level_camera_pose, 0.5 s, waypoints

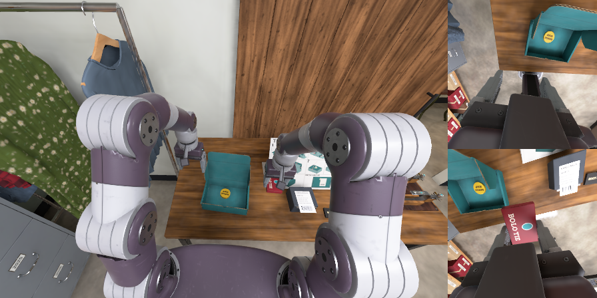R 195 592 351, 1 100 0, 100 -1 -9, 57. L -125 563 410, -1 100 -5, 99 0 -16, 80. Base. Camera 904, 0 74 67, 100 0 0
R549648338501600500600499491057 L469641352499600495599500484080 B500500500

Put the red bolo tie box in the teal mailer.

R518687346500600501599500486047 L469641353499600495599500484080
